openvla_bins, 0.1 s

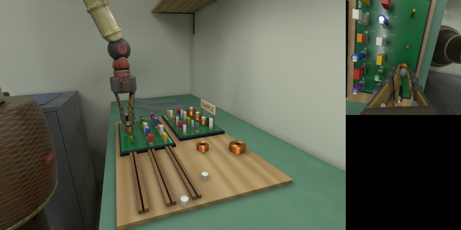R -189 20 779, 3 95 31, -88 18 -45, 15. Camera 325, -4 -95 -31

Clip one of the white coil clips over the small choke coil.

128 130 129 128 128 128 1
